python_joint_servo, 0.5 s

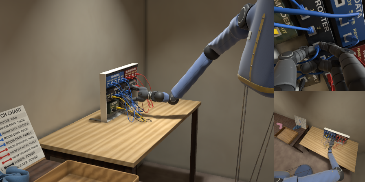R joints 14 68 -63 76 58 -17 101, 752 -842 987, 93 -37 6, -20 -36 91, 0, tips 0 -19 170, 15 5 172, -15 -25 119. Torso joints 922. Base. Camera 764 1569 1573, -4 -97 -23, -100 4 0
arm.servo_j([0.240, 1.179, -1.101, 1.328, 1.014, -0.295, 1.761])
arm.gripper.move(0.000)
arm.move_thumb(0.000, -0.019, 0.170)
arm.move_index(0.015, 0.005, 0.172)
arm.move_middle(-0.015, -0.025, 0.119)
torso.move(0.922)
base.move(0.000, 0.000, 0.000)

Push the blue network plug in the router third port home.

arm.servo_j([0.256, 1.186, -1.124, 1.334, 1.032, -0.311, 1.758])
arm.move_thumb(0.000, 0.008, 0.157)
arm.move_index(0.015, -0.022, 0.156)
arm.move_middle(-0.015, -0.025, 0.118)
